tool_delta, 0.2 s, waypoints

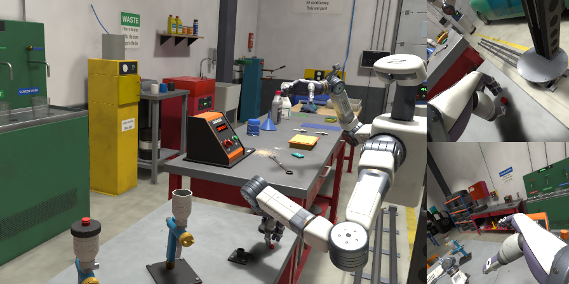R 350 183 1631, -46 43 -78, -88 -31 35, 96, tips 15 -12 123, 21 106 124, 4 106 125, -13 107 122, -28 104 102. L 229 620 1229, 0 100 0, -64 0 -77, 30, tips 15 -24 124, 23 -69 125, 6 -69 125, -10 -40 66, -22 -39 60. Base. Camera 654, 1 24 97, 100 -5 0

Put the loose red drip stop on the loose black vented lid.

L500501512500500500501t500500500i500500500m500500500r500500500l500500500 B500500500
